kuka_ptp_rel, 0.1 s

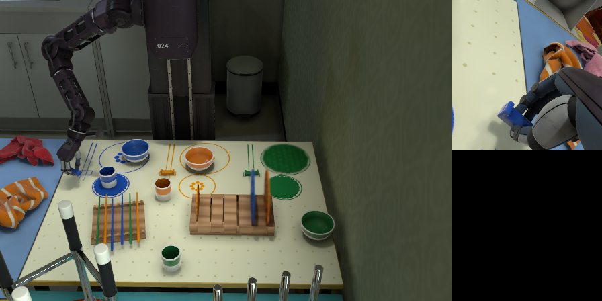R joints -24 59 -26 109 -7 -52 92, 296 -354 66, 0 -1 -100, 86 -51 1, 11, tips 13 27 104, 20 51 105, 5 51 105, -8 35 48, -18 34 44. Torso joints 812. Base. Camera 1623 185 1177, -79 0 -61, -1 100 1

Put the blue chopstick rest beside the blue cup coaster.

PTP_REL {A1 -3.75, A2 1.84, A3 0.56, A4 -0.56, A5 -4.48, A6 6.31, A7 0.30}
GRIP(0.0)
SET_ring({ring_x -0.9, ring_y 0.9, ring_z -0.7})
SET_little({little_x -0.3, little_y 1.0, little_z -1.0})
